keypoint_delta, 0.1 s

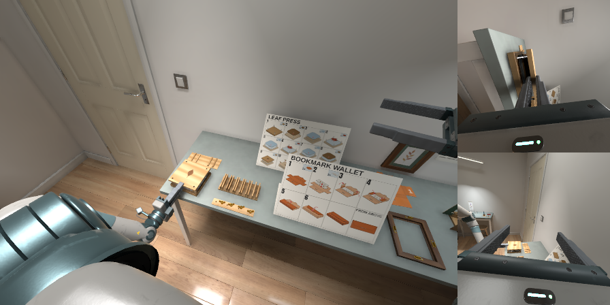R 376 258 394, -78 10 62, 62 0 78, 128. L -237 777 559, 41 1 91, 0 -100 1, 11. Base. Camera 832, 0 70 72, 100 0 0

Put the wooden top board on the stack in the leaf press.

R500500500500500500500500500 L500509500499510500500488501 B500500500
